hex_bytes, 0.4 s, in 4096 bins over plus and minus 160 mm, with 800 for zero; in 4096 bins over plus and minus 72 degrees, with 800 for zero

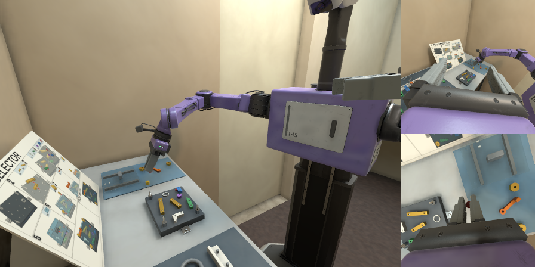R -210 349 666, -42 89 -17, -37 0 93, 15. L 231 27 309, -89 9 45, 45 3 89, 94. Base. Camera 429, -1 31 95, 100 2 0

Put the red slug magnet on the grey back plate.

72042C7A186A7F772CFFF800800800800800800000800800800
